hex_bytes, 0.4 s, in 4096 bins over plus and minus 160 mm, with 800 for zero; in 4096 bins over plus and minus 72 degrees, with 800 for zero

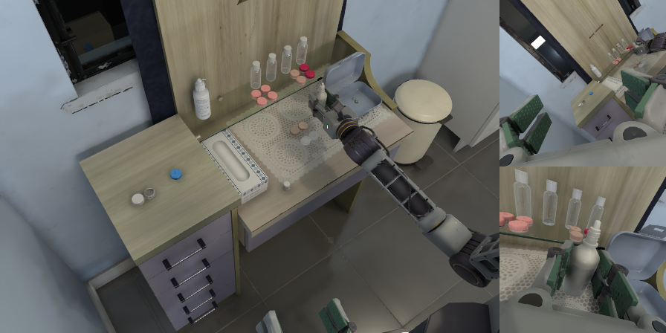R 217 987 881, -37 20 91, 93 2 37, 39. L 81 714 188, -34 9 94, 87 42 27, 112. Camera 1089, 0 84 55, 100 -1 0

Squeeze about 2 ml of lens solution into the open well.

A8060E57A83975B8AEAA4800800800800800800000
